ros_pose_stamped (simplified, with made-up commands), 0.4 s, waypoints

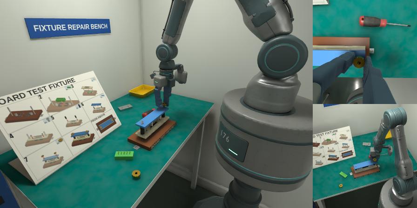R 299 -313 114, 1 -1 -100, -92 -38 -1, 28. Base. Camera 589 408 483, -29 -85 -43, -95 32 0
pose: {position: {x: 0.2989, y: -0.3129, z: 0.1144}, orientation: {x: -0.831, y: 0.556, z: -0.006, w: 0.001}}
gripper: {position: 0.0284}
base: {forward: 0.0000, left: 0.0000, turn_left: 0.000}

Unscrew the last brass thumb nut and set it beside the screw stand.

pose: {position: {x: 0.3091, y: -0.3253, z: 0.1398}, orientation: {x: -0.797, y: 0.604, z: -0.003, w: 0.002}}
gripper: {position: 0.0255}
base: {forward: -0.0001, left: 0.0000, turn_left: 0.000}
